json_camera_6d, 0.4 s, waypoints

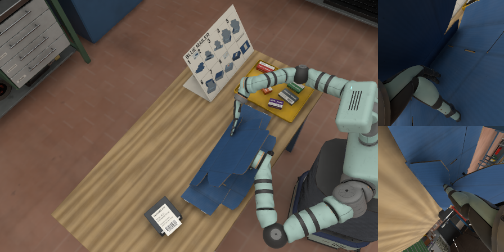R 160 -35 1531, -87 36 33, 33 93 -13, 26, tips 47 87 62, 18 121 81, 4 129 86. L 248 168 1493, 10 49 87, 75 54 -39, 81, tips 13 10 103, 18 -89 104, 2 -79 107. Base. Camera 1423, -10 -48 -87
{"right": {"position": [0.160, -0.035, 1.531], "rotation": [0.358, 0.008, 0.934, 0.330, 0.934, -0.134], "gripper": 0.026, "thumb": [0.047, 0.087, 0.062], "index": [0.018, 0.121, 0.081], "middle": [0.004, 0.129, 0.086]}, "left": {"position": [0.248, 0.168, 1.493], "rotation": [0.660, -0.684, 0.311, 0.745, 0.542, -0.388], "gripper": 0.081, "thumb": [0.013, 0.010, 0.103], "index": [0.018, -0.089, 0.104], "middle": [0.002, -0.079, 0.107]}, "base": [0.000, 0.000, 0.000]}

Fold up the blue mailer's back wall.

{"right": {"position": [0.157, -0.035, 1.536], "rotation": [0.352, -0.007, 0.936, 0.323, 0.940, -0.114], "gripper": 0.025, "thumb": [0.047, 0.087, 0.062], "index": [0.027, 0.121, 0.079], "middle": [0.003, 0.129, 0.085]}, "left": {"position": [0.251, 0.177, 1.501], "rotation": [0.652, -0.694, 0.306, 0.746, 0.513, -0.424], "gripper": 0.080, "thumb": [0.013, 0.007, 0.104], "index": [0.018, -0.088, 0.105], "middle": [0.004, -0.082, 0.107]}, "base": [0.000, 0.000, -0.001]}
